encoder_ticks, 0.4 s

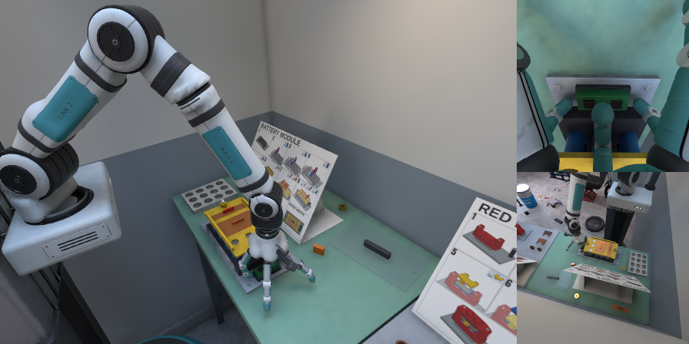R joints 30 44 110 10 29 -168, 475 -219 32, -1 10 -99, -63 77 8, 112, tips 0 -119 127, 110 -36 131, 31 43 147, 12 -17 93, -50 -17 147. Torso joints 801. Base. Camera 234 -721 656, 38 78 -49, 87 -48 -10
2394,2554,3305,2164,2374,131,112,0,-119,127,110,-36,131,31,43,147,12,-17,93,-50,-17,147,801,0,0,2048

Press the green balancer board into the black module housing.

2394,2542,3309,2161,2382,134,112,0,-119,127,111,-37,129,30,42,147,12,-17,93,-48,-16,147,801,0,0,2048
